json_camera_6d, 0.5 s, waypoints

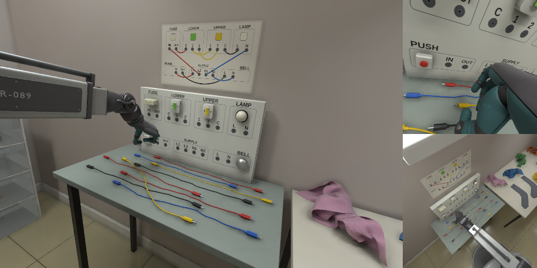R -247 44 819, -26 84 47, 80 -8 59, 16, tips 17 23 104, 17 72 105, 6 36 87, -9 32 78, -18 32 71. Base. Camera 1191, 8 -95 -29
{"arm": {"position": [-0.247, 0.044, 0.819], "rotation": [-0.534, -0.530, 0.659, 0.805, -0.078, 0.588], "gripper": 0.016, "thumb": [0.017, 0.023, 0.104], "index": [0.017, 0.072, 0.105], "middle": [0.006, 0.036, 0.087], "ring": [-0.009, 0.032, 0.078], "little": [-0.018, 0.032, 0.071]}, "base": [0.000, 0.000, 0.000]}

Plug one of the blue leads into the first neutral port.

{"arm": {"position": [-0.303, 0.099, 0.897], "rotation": [-0.395, -0.672, 0.626, 0.850, -0.010, 0.526], "gripper": 0.016, "thumb": [0.017, 0.023, 0.104], "index": [0.017, 0.072, 0.105], "middle": [0.005, 0.037, 0.087], "ring": [-0.009, 0.032, 0.078], "little": [-0.017, 0.033, 0.071]}, "base": [0.000, 0.000, 0.000]}
